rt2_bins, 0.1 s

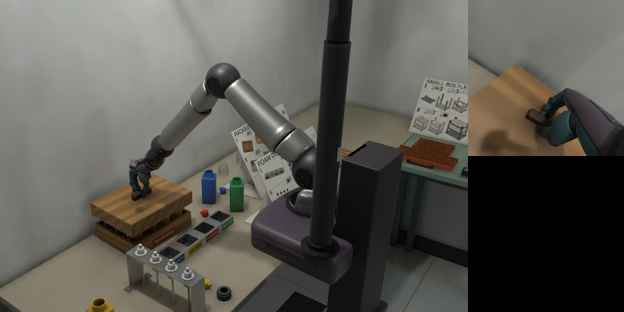R 712 65 165, 1 0 -100, 100 1 1, 13, tips 15 30 124, 23 58 125, 6 58 125, -10 43 56, -21 39 54. Base. Camera -519 1003 1026, 59 -69 -43, -76 -65 0

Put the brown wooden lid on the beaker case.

0 128 128 126 128 128 128 255 128 128 128 128 128 128 128 128 128 128 128 128 128 128 128 128 128 128
